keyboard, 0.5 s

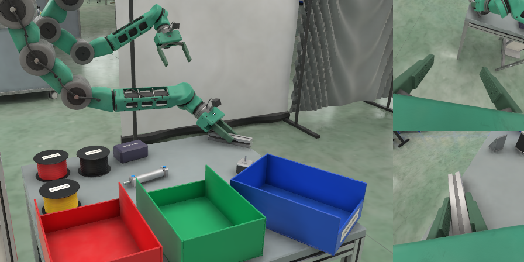R 149 596 1405, 76 53 -38, -44 0 -90, 30. L -73 418 1850, 40 72 -57, -86 8 -51, 104. Base. Camera 612, 1 37 93, 100 -2 0

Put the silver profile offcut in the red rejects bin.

R> r9 x29
